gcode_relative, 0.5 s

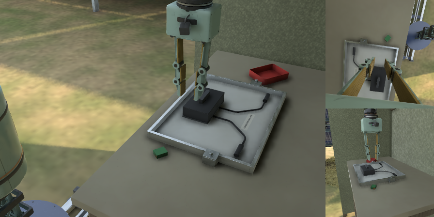R 324 -655 169, -2 0 -100, 1 100 0, 40. Base. Camera -409 -972 635, 73 40 -56, 48 -88 -1

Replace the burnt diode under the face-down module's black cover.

G91 G1 X134.7 Y7.9 Z-41.6
